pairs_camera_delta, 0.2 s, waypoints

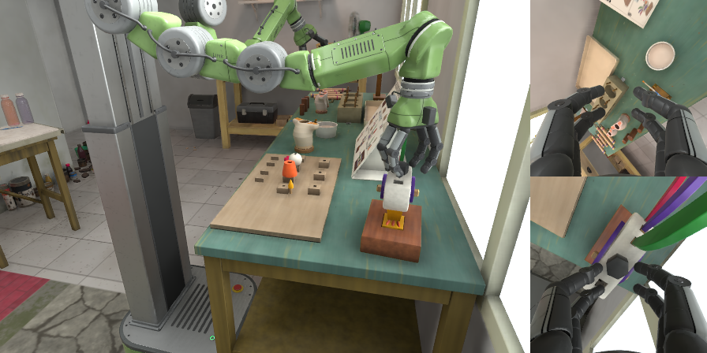R 300 -23 749, 4 91 41, 96 -16 25, 43, tips 19 -30 147, 18 30 147, -18 30 147, -18 -30 146. L 225 -493 1472, 58 66 47, -77 64 5, 40, tips 18 28 146, 18 -28 147, -18 -28 146, -18 28 146. Base. Camera 490, -4 -91 -41

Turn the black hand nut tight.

R: position x=+0 y=+4 z=+2 rotation rx=+0.0 ry=+0.1 rz=+0.0 grip=-22 thumb thumb_x=+0 thumb_y=+12 thumb_z=+0 index index_x=+0 index_y=-12 index_z=+0 middle middle_x=+0 middle_y=-11 middle_z=+0 ring ring_x=+0 ring_y=+12 ring_z=+0 | L: position x=+0 y=-1 z=+1 grip=+1 thumb thumb_x=+0 thumb_y=+0 thumb_z=+0 index index_x=+0 index_y=-1 index_z=+0 middle middle_x=+0 middle_y=+0 middle_z=+0 ring ring_x=+0 ring_y=+0 ring_z=+0 | base forward=+0 left=+0 turn_left=+0.0
